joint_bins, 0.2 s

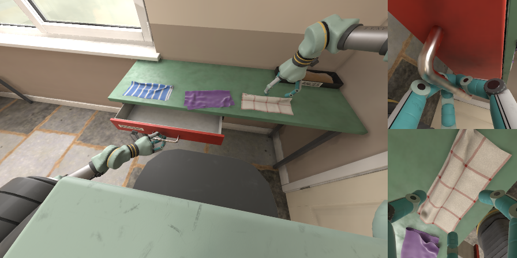R joints 112 34 -125 75 -95 76 13, 639 -280 850, 21 -1 -98, -98 0 -21, 84, tips 0 -49 147, 43 25 147, -43 25 147. L joints -18 54 -18 125 -148 25 15, 389 223 653, 69 -54 -48, 57 0 82, 0, tips 0 11 145, 5 3 144, 3 -7 144. Torso joints 220. Base. Head 10 56. Camera 95 13 1244, 55 10 -83, 17 -98 0

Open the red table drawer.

128 128 128 128 128 128 128 151 128 128 128 128 128 128 128 128 128 106 122 143 136 133 128 114 64 128 128 128 128 128 128 128 128 128 128 128 128 128 128 128
